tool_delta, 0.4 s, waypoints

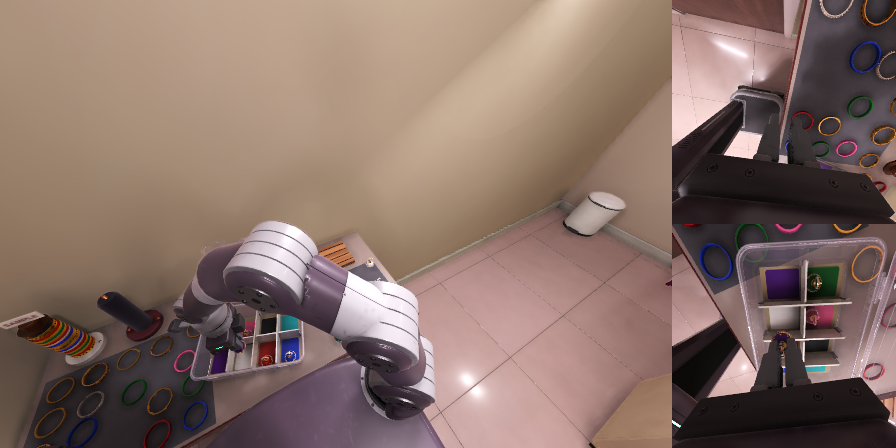R -263 635 206, 2 100 0, -29 0 96, 11. L -462 626 -42, 1 100 0, -44 1 90, 16. Base. Camera 1615, 0 70 72, 100 0 0

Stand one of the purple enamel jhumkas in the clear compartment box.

R578492503500501516489 L500500500500500500500 B500500500
